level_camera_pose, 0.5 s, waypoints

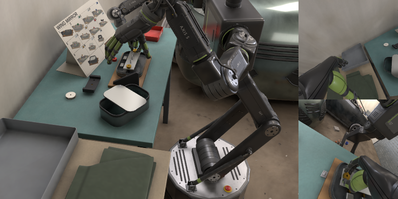R -71 893 1525, 1 100 -1, 94 -1 -34, 17, tips 16 31 124, 24 62 125, 6 64 125, -10 40 59, -21 40 54. L -58 519 843, 0 100 0, 100 0 8, 96, tips 15 12 123, 21 -106 124, 4 -106 125, -13 -107 122, -28 -104 102. Base. Camera 1791, 1 63 77, 100 -1 0
R482723631501600499594499466017t500500500i500500500m500500500r500500500l500500500 L486630461500600500600500508096t500500500i500500500m500500500r500500500l500500500 B500500500

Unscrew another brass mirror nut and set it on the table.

R482723631501600500577500564002t499518493i498491497m500490496r500501498l500501498
